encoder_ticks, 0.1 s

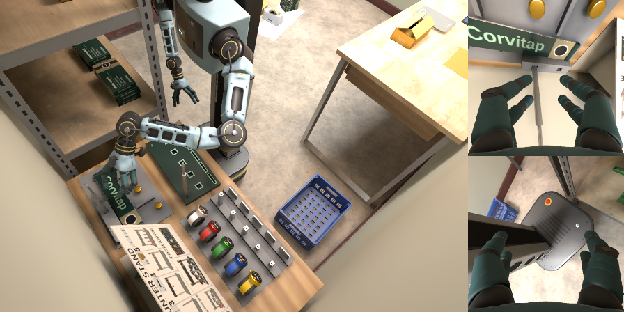R joints -23 52 -62 88 123 -8 4, 63 -168 591, 6 61 -79, 63 -64 -45, 112, tips 19 -66 131, 19 66 131, -19 66 131, -19 -66 131. L joints 50 52 -47 100 33 -88 -38, 596 351 988, 51 32 -80, -36 92 14, 40, tips 18 28 131, 19 -28 131, -19 -28 131, -19 28 131. Torso joints 726. Base. Camera 589 856 1880, -36 -39 -85, -82 57 9
1791,2643,1338,3053,3451,1956,2099,112,19,-66,131,19,66,131,-19,66,131,-19,-66,131,2614,2634,1514,3184,2426,1052,1613,40,18,28,131,19,-28,131,-19,-28,131,-19,28,131,726,0,0,2048

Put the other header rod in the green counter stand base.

1791,2644,1337,3055,3450,1958,2100,112,19,-66,131,19,66,131,-19,66,131,-19,-66,131,2612,2567,1487,3113,2307,1118,1760,40,18,28,131,19,-28,131,-19,-28,131,-19,28,131,726,0,0,2048
